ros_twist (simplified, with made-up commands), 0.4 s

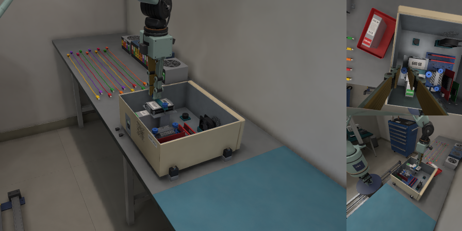R 772 417 963, 0 0 -100, 1 -100 0, 28. Base. Camera 282 -554 1512, 44 73 -52, 87 -49 5

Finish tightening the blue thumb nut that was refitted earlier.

twist: {linear: {x: 0.000, y: 0.001, z: 0.000}, angular: {x: 0.00, y: 0.00, z: -0.11}}
gripper: {position: 0.015}
cmd_vel: {linear: {x: 0.000, y: 0.000}, angular: {z: 0.000}}
